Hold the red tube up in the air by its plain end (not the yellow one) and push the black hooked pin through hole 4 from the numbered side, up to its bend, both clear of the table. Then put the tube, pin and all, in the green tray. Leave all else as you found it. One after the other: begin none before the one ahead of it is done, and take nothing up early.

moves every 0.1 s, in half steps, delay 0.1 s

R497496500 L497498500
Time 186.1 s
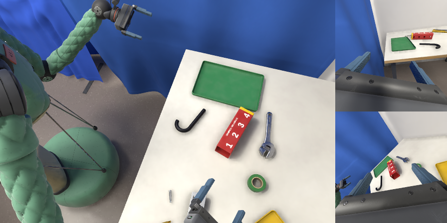C561 R533675279557524579567541439110e398732244 L468696465593519468463532413110e320761457

Re496490488
Re484474467
Re476460453
Re475456451
Re476454453
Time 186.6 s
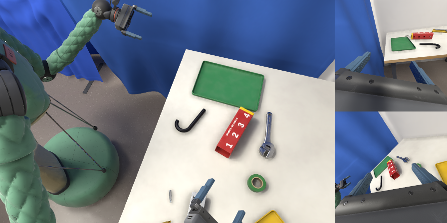C561 R533675279557525579567541439110e395728238 L468696465593519468463532413110e320761457

Re479454453
Re480454455
Re481450456
Re484450460
Re489464470
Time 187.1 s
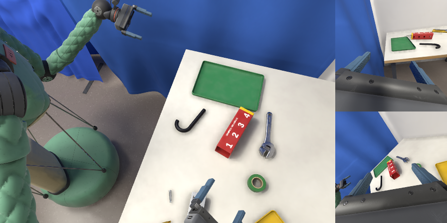C561 R533675279557525579567541439110e389715226 L468696465593519468463532413110e320761457

hold
hold
L498496501
hold
hold
R501498512496500501485
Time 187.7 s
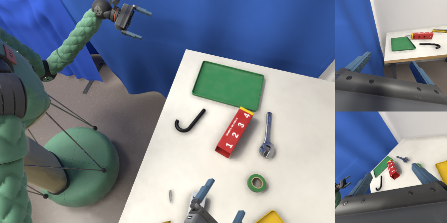C561 R533675279557525579567541439110e387711222 L468696465593519468463532413110e320761457

R507500525490500503500
R517504550482498506500
R524512570476498511500
R531516585470496513500
R532520597465496514500
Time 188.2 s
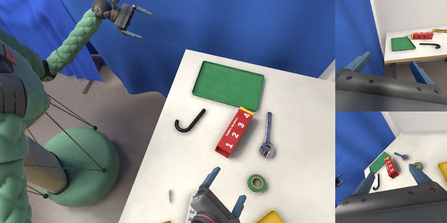C561 R538678291554539575566536434095e393702217 L468696465593519468463532413110e320761457

R531526598464494516500e605394466
R531530598464492516500e618398479
R529536599464492513500e622434504
R528540597467490510500e624442515
R526544591469488509500
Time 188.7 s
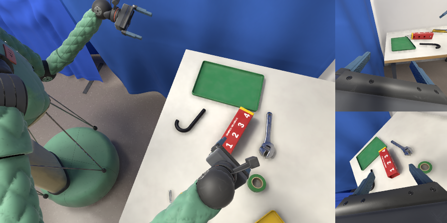C561 R546687316543566561567523429095e420679211 L468696465593519468463532413110e320761457

R523552588469486509500
R521562585471482505500
R520568581473480501500
R518574565478480494500e601402538
R514570550484480492500
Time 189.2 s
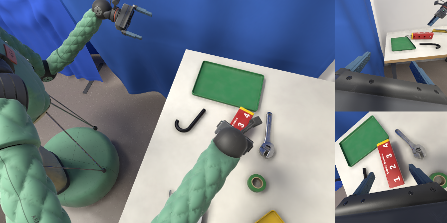C561 R553703338531582548576508436095e450658216 L468696465593519468463532413110e320761457

R508556529489482493500
R504532515495488494500
R499514506
R497502500499498498500
hold
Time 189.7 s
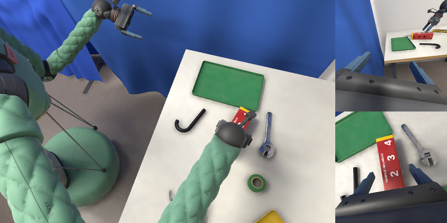C561 R555715344530584545583500444095e461646222 L468696465593519468463532413110e320761457

R498494501
hold
hold
R496494501
R494492499
R494492499
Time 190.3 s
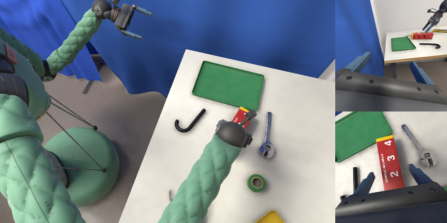C561 R555714344530584545583500444095e461645222 L468696465593519468463532413110e320761457

hold
hold
R497498502
R498506504
R501516507
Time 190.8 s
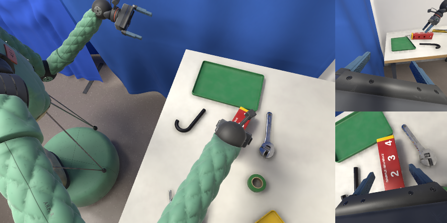C561 R555714344530584545583500444095e461646222 L468696465593519468463532413110e320761457

R504532512
R508542517500500500485
R505544513
R503536510
R500526503
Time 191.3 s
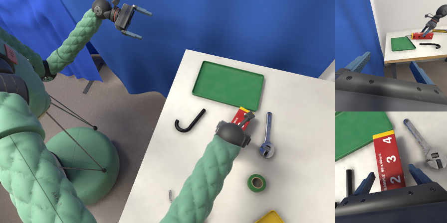C561 R557724347530584545583500444083e467639226 L468696465593519468463532413110e320761457

R497516500
hold
R496498501
hold
R496496501500500500460
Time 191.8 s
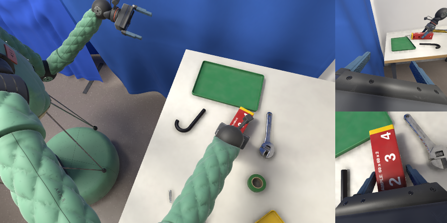C561 R557728348530584545583500444080e470637228 L468696465593519468463532413110e320761457

R497496500500500500460
R497496500500500500460
R497496500500500500460
R497496500500500500490
R497496500500500500490
R497496500500500500490
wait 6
R497486500
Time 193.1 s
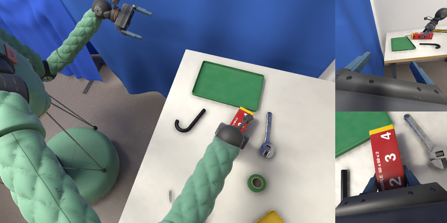C561 R557728348530584545583500444060e470636228 L468696465593519468463532413110e320761457

R497474500
R496454501500506497500
R494444502500512497500
R490442500502522499500
R486454498502530499500
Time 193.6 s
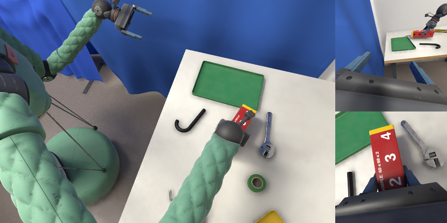C561 R557720347533584543580500439060e467640225 L468696465593519468463532413110e320761457

R481468495502536499500
R474480493500538500500
R469486489500538500500
R463490488502538499500
R458492485502538499500
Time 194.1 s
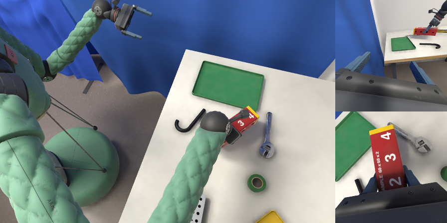C561 R551715345545584530556500417060e463645223 L468696465593519468463532413110e320761457

R453494486500538500500
R452494484500536500500e496502498
R448494482502536499500
R445494482502536499500
R442494482500538500500
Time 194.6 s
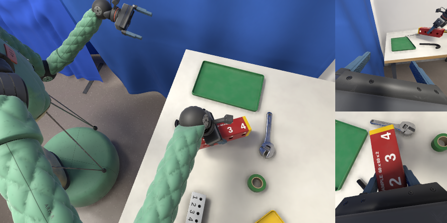C561 R540715341553584514524501403060e458650221 L468696465593519468463532413110e320761457

R441494480499538498500
R438496480499538498500e504496502
R437496478500538500500 L498496494501502502500
R438494480498536501500 L499496488501504504485
R438494480500536500500 L501494482501508507500
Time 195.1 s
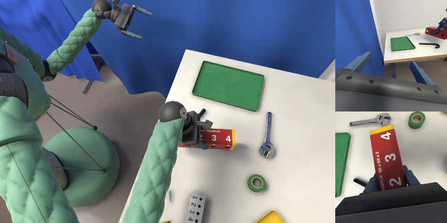C561 R525715335554584495490501401060e456653220 L468696465592520467462532413110e320761457

R440494481500538500500 L500494474500510510500
R441496480500538500500e519482511 L503492462500514513500
R444494480498536501500 L505492451501518517500
R447496481498536501500 L506492439503522520500
R448494482500538500500 L507492434503524520500
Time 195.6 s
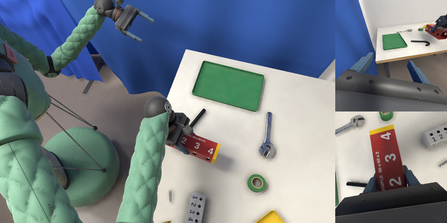C561 R511715330549584477457500410060e458652221 L469695455585531456448527419095e326759462

R451496483500538500500 L507494428502524522500
R453496486498538501500 L506494427502524522500
R459496486498538501500e545444525 L505494425503522520500
R466498489500538500500e549432530 L505494428504520518500
R471504492500536500500e556418535 L506496429504520518500
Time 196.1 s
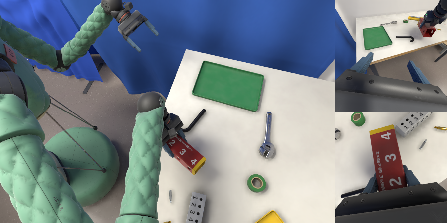C561 R500715326538584462429500430060e464646224 L472694436567546442429517432095e341754468

R475508491498536501500e568396551 L506498429504520518500
R482514494498534501500e571376564 L506498429502518516500
R489520496498530501500e566392565 L503498429501516514500
R493522498499520498500 L504500431503516513500
R494524499500510500500 L505498432504516512500
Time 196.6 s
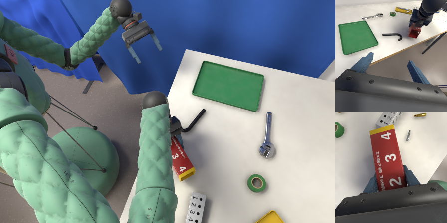C561 R497721325525584452411500454060e478624235 L474694418550556434417507444095e354750467

R496522498 L503500439503512510500
R496518498 L501500449502510509500
R496512501 L498500466502506506500
R497510502498500501530 L500498480501504504500
L498498491
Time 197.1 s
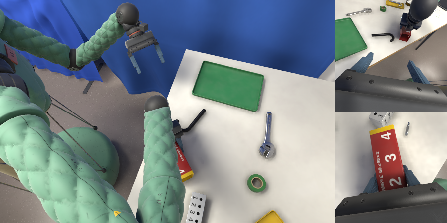C561 R496727324524584452410500456060e484618242 L476695405539561431412502452095e364747464

hold
hold
hold
hold
hold
hold
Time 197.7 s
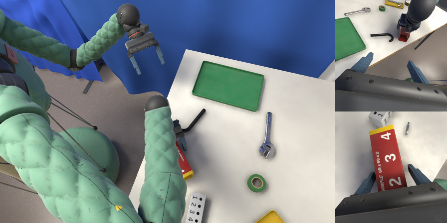C561 R496728325523584451410499456090e485617244 L476695404538562431412501453095e365746463

hold
hold
L496494501
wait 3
R500484497500500497512 L498496494501502502500
R502470496 L500496484502502503500
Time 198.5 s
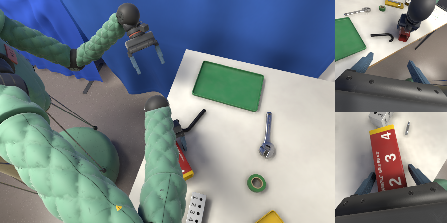C561 R496728325523584451410499456090e485617244 L476695404538561431412501453095e365746463

R507450492500498500500e457552448 L506496465505504509500
R515432490e439584436 L509498450505506513500
R533422490499490498500 L512500427508508514500
R552420495498478497460 L514504411510510515500
R567430501496468495460 L512508402510508515500
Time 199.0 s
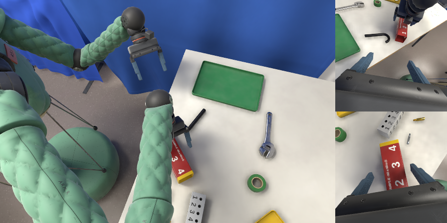C561 R500715323525584452412500453102e472635229 L478695394529567432410495456095e373743459

R576444506495464494460 L512512405509506511500
R580458511495464494466 L510516409508504507500
R581466516495464494500 L509516411505502503500
R585472517495462494500 L509520411506502501500e528486465
R585476517496462495500 L509524417506500501500e532476498
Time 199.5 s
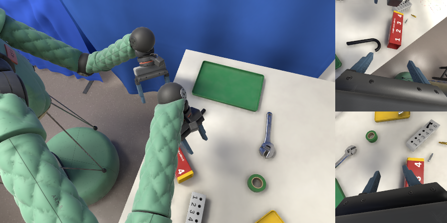C561 R520702325542582460430501429062e468642226 L482699369519574436409490461095e384739447

R589478519496462495500 L510528419505498496500e528478501
R593476521498462494500 L512534425503496495500e522484496
R590472521498466494500 L513538429503494490500e516492488
R581468516498472494500 L516538439503494488500e506498482
R560470512499480496500 L512530457501494489500e503500488
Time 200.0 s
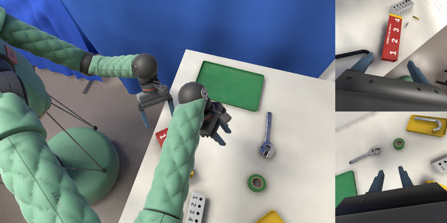C561 R544697330555579473456500410040e470637228 L486708348523577440409494458095e390735446

R539476508500486497500 L509520475501496492500e507494502
R518486504 L504510492e509492508
hold
hold
hold
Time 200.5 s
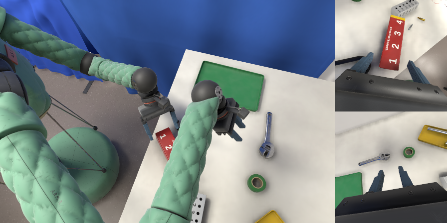C561 R554693332559578479466501406040e471635229 L488714342529576442410500456095e390734446

hold
hold
L501506494
L503516488
L509528475
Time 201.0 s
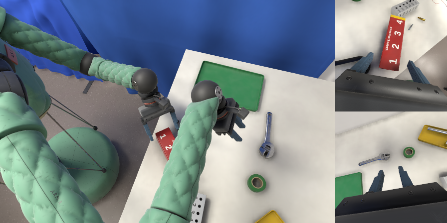C561 R554693332559578479466501406040e471635229 L489715341529576442410500456095e390735446

L514540466500500500485e513492490
L516546462e515488493
L515544468e518484501
L510534474e515488496
L508524481e512492493
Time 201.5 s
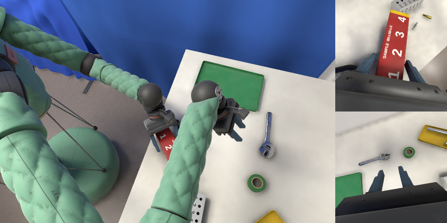C561 R554693332559578479466501406040e471635229 L493726333528576442410500456080e392733444

L503516485e512490496
L503510488e515486503
L501504494e512488503
L499500498e508496497
Le505498496
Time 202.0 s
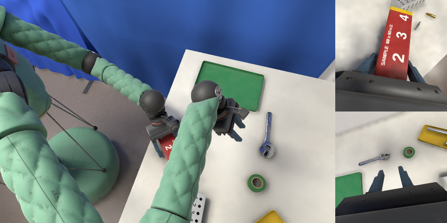C561 R554693332559578479466501406040e471635229 L494730329528576442410500456080e394731445

L498496501500500500460
L497496500500500500460
L497498500500500500460
L497498500500500500460
L497498500500500500490
L497498500500500500490
L497498500500500500490
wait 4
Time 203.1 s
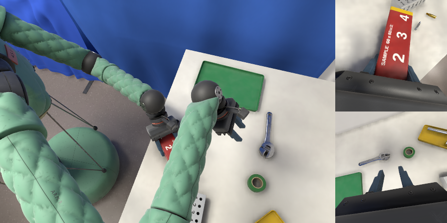C561 R554693332559578479466501406040e471635229 L494730330529576442410500456060e394731445

L498486501499500498500
R498496497500498500500 L500470503
R503496488502492499500 L503442513496502495500
R506498475502486499500e463560476 L508422527495500494500e521478517
R507500464503478498500e441588467 L515418552495498494500
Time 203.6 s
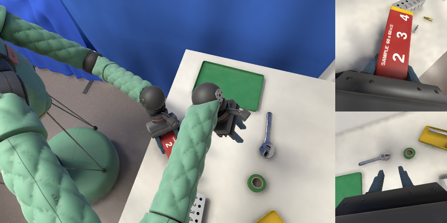C561 R555693330560578482469501405040e469639227 L495723331529576441410501457060e396730445

R507502457503470495500e422600462 L525428571495496494500
R500504462503464495500e414604465 L530446583495494497500
R492506471503462495500e419588472 L531464585496494498500
R480504485503464495500e430568479 L529472586498492497500
R469506496503464495500e435552482 L531478585498492497500
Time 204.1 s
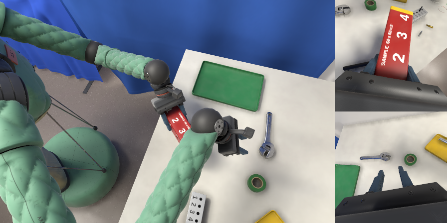C561 R555695322565576502498505400040e450664218 L502710350534573441412502453060e398725456

R459508509503464495500 L529482586499492498500
R449510519501462494500 L531484585499492498500
R440512534501462494500 L530488583500492500500
R433516545501462494500e464512490 L530488583498492501500
R426520555500464497500e477500490 L527488580498490501500
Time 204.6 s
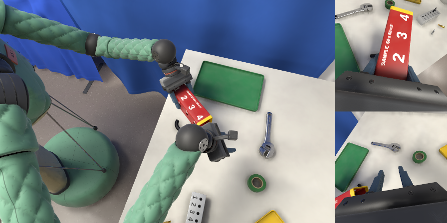C561 R543698326564573525531506405040e433676214 L511708372538573443416502447060e396723466

R421522564499464498500e485496491 L528490582500490500500
R420526570498464497500e496492495 L527488580500490500500
R421532574498462497500e509482498 L526486579500490500500
R425538576496462498500e526472500 L524486576500490500500
R432544576496464501500e544464504 L524484573501492502500
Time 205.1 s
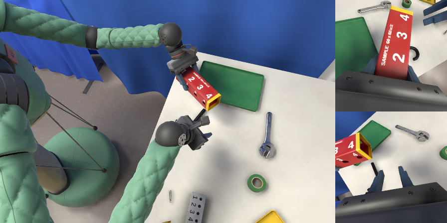C561 R524706344554572543560503420040e429675212 L518706393541574447421501439060e395720475

R451548564494468502500e555460508 L523482566501492502500
R467550551494470502500e560454512 L521480560501492502500
R483538534496478501500 L512484541500494500500
R492526516497486502500 L504486525
R497510505 L499488511499498498500
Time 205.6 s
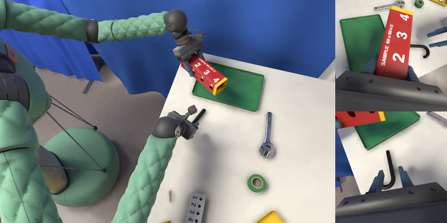C561 R515718357542575552578500437040e440666214 L524704407543576451425500434060e396715481

R497500502500498500500
hold
R497496500 L497492500
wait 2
L497492500
hold
R498496501
L497492500
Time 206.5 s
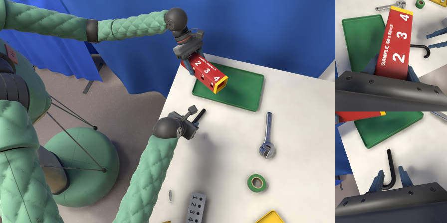C561 R515719357541575552579500438040e441665214 L524703408543576452425500434060e396715481

hold
hold
R498506504
R502516509
R507528512e538480513
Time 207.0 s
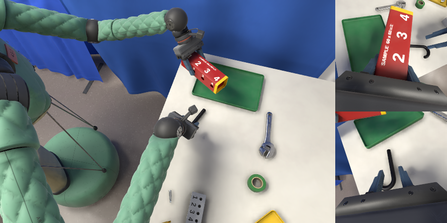C561 R515720358541575552579500438040e442665214 L524703408543576452425500434060e396715481

R507534512e542478518
R505530509
R502522506
R500516503
R498512504
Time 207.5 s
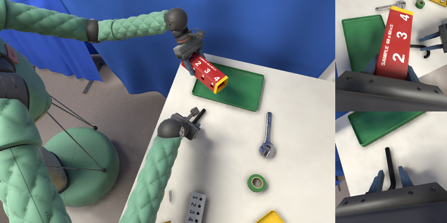C561 R517728360541575552579500438040e448663217 L524703408543576452425500434060e396715481

R497506502
hold
hold
R497496500500500500460
hold
hold
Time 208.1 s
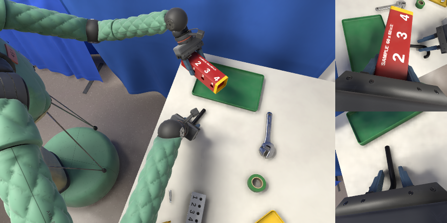C561 R517730361541575552579500438040e449663217 L524703408543576452425500434060e396715481

hold
hold
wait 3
R497484500 L499492496
R499472498e511482501 L502492493
R498450497500502500500 L508490484
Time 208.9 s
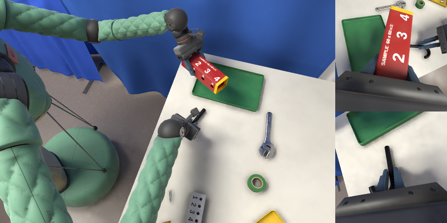C561 R517729360541575552579500438015e448663217 L524703407543576451425500434060e396715481

R495428491 L512490476e524488482
R498412481500506500500 L515490468e529484475
R502404470500510500500 L520490461499502498500e533484467
R509404460502516499500 L524488453e536482459
R518410455502520499500 L527490451e537482456
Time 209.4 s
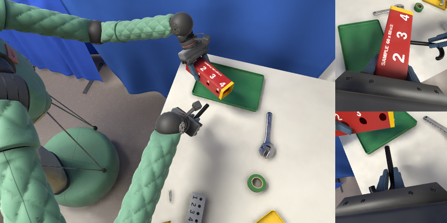C561 R518710356543575549575500434015e443664214 L529703400542576451424500435060e401712477

R533426464500520500500 L526488452e537482456
R544446481500518500500 L522490460e535482460
R540470499500512500500 L514490476
R525486509 L505492491
R509492508
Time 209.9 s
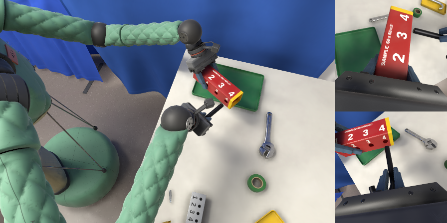C561 R527697350549576543565500424015e442665214 L536702390542576451424500435060e408709469

L494490499
hold
hold
hold
hold
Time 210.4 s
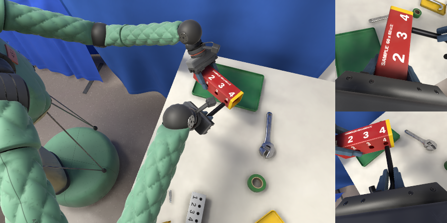C561 R528697351550575543565500424015e444664215 L536702389542576451424500435060e408709468

R497496502 L497494502
R497496502 L497494505
hold
hold
hold
